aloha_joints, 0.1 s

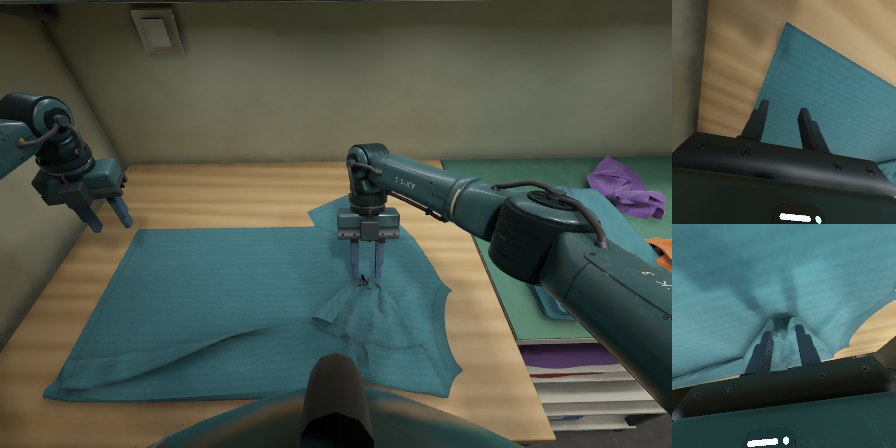R joints 70 1 -85 37 -90 100 36, 487 -60 843, -47 -2 -88, 1 -100 1, 32. L joints 61 51 -54 71 -111 95 26, 533 412 930, 0 0 -100, 22 -97 0, 42. Torso joints 433. Base. Head 0 46. Camera 110 0 1362, 70 0 -72, 0 -100 0
[1.059, 0.891, -0.940, 1.232, -1.941, 1.660, 0.448, 0.38, 1.216, 0.021, -1.487, 0.647, -1.570, 1.741, 0.629, 0.29, 0.433, 0.000, 0.000, 0.000, -0.001, 0.801]

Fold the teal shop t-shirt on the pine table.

[1.054, 0.879, -0.931, 1.223, -1.954, 1.658, 0.595, 0.35, 1.249, 0.104, -1.482, 0.820, -1.595, 1.693, 0.715, 0.29, 0.433, 0.000, 0.000, 0.000, 0.000, 0.804]
